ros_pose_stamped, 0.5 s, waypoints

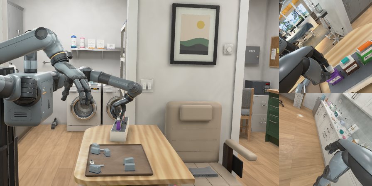R 349 -453 1260, 0 1 -100, 83 -56 0, 96, tips 17 -13 122, 29 106 123, 6 107 125, -18 107 121. L 485 399 1016, -4 -1 -100, 100 -7 -4, 12, tips 16 -32 124, 25 -60 125, 6 -60 124, -14 -43 57. Base. Camera 520 -1507 1424, 5 99 -13, 100 -5 3
right_pose: {position: {x: 0.3489, y: -0.4532, z: 1.2604}, orientation: {x: -0.882, y: -0.472, z: -0.002, w: 0.003}}
right_gripper: {position: 0.0960}
right_thumb: {thumb_x: 0.0169, thumb_y: -0.0127, thumb_z: 0.1219}
right_index: {index_x: 0.0291, index_y: 0.1060, index_z: 0.1235}
right_middle: {middle_x: 0.0056, middle_y: 0.1070, middle_z: 0.1246}
right_ring: {ring_x: -0.0180, ring_y: 0.1068, ring_z: 0.1211}
left_pose: {position: {x: 0.4852, y: 0.3986, z: 1.0161}, orientation: {x: -0.731, y: -0.682, z: 0.015, w: 0.011}}
left_gripper: {position: 0.0119}
left_thumb: {thumb_x: 0.0165, thumb_y: -0.0319, thumb_z: 0.1235}
left_index: {index_x: 0.0247, index_y: -0.0602, index_z: 0.1246}
left_middle: {middle_x: 0.0056, middle_y: -0.0604, middle_z: 0.1241}
left_ring: {ring_x: -0.0135, ring_y: -0.0427, ring_z: 0.0565}
base: {forward: 0.0000, left: 0.0000, turn_left: 0.000}

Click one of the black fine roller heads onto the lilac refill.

right_pose: {position: {x: 0.3488, y: -0.4531, z: 1.2604}, orientation: {x: -0.882, y: -0.472, z: -0.002, w: 0.003}}
right_thumb: {thumb_x: 0.0168, thumb_y: -0.0127, thumb_z: 0.1219}
left_pose: {position: {x: 0.4853, y: 0.3986, z: 0.9862}, orientation: {x: -0.731, y: -0.682, z: 0.015, w: 0.011}}
left_gripper: {position: 0.0002}
left_thumb: {thumb_x: 0.0224, thumb_y: -0.0693, thumb_z: 0.1056}
left_index: {index_x: 0.0227, index_y: -0.0401, index_z: 0.1162}
left_middle: {middle_x: 0.0056, middle_y: -0.0433, middle_z: 0.1156}
left_ring: {ring_x: -0.0134, ring_y: -0.0428, ring_z: 0.0564}
